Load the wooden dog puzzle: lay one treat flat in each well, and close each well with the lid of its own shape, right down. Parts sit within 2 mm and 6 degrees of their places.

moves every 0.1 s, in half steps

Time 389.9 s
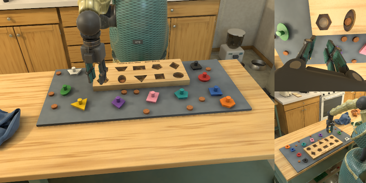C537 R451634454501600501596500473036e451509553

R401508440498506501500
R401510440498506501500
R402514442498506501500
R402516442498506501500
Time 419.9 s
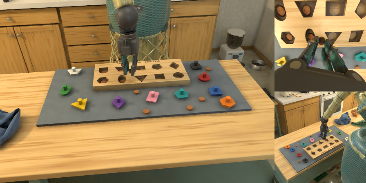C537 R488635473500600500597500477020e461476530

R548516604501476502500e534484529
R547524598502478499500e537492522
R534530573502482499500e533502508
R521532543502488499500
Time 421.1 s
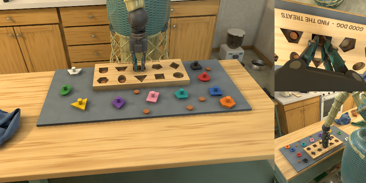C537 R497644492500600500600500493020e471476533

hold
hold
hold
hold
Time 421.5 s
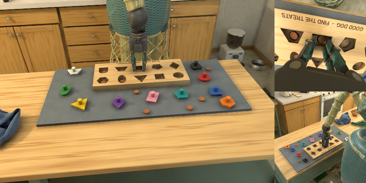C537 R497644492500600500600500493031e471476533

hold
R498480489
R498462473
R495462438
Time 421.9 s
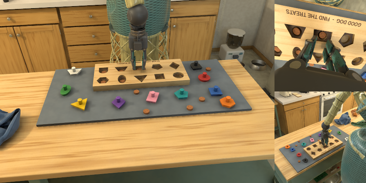C537 R497639488500600500600500493031e469474534

R491474407500500500505
R489490388
R489504385
R490512387
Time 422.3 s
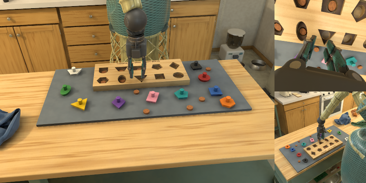C537 R494637465500600501600500493036e463479526

R489516392
R491518412e487544454
R495516438e489534467
R498508469
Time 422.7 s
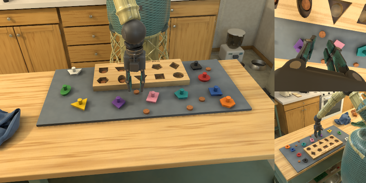C537 R493641448500600501600500493036e459489516

hold
hold
hold
R501530513
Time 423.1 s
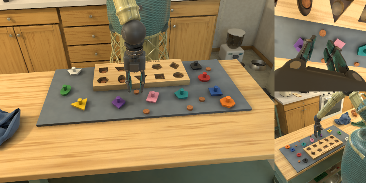C537 R492641448500600500600500493036e459490515

R502556527
R503552524
R502528511
R500512504
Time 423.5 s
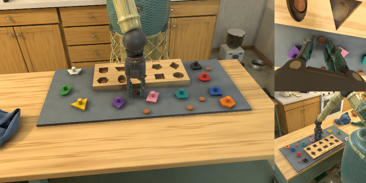C537 R493650452500600500600500493036e462494513

hold
hold
R500500500500500500483
hold
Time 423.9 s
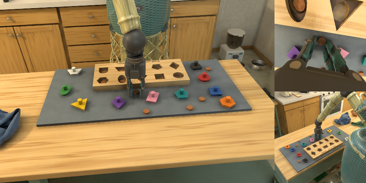C537 R493651452500600500600500493033e462494512

hold
hold
hold
hold
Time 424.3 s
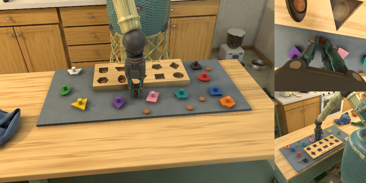C537 R493651452500600500600500493020e462494512

R501478502
R503452505
R507424519
R511416538
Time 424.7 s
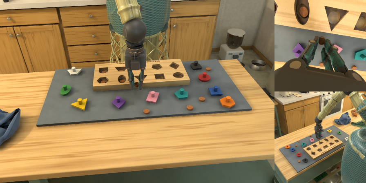C537 R494639454500600500600500493020e461488518

R519456566
R524508583
R522538571
R514536543
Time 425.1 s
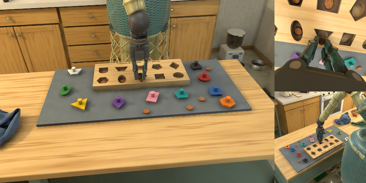C537 R498640469500600500600500493020e466481525

R505522520
R500508507500500500500
hold
hold
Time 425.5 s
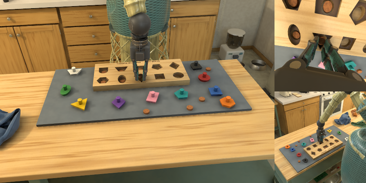C537 R498642471500600500600500493020e468482525

R500506500
R500512500
R500510500
R500504500500500500511
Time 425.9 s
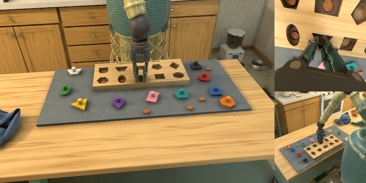C537 R498644470500600500600500493020e469483524

R501500502
hold
hold
hold
hold
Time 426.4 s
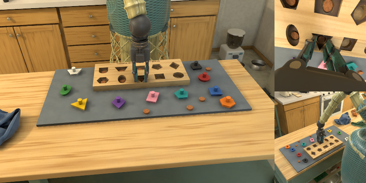C537 R498644471500600500600500493031e469483524

R499482491e485494502
R502464476
R503458440
R507466410500500500505
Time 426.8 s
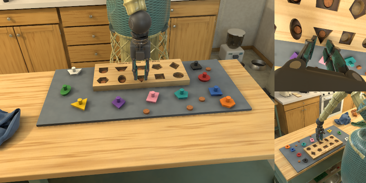C537 R499638465500600500600500493031e465482524

R507480391
R505494385
R505502385
R509506387
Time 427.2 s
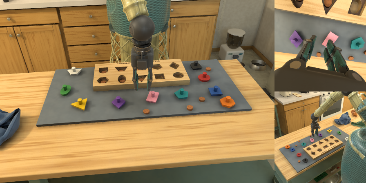C537 R500635441500600501600500493036e463491515

R509514387
R507520391e499576444
R505522415e498566454
R504520444
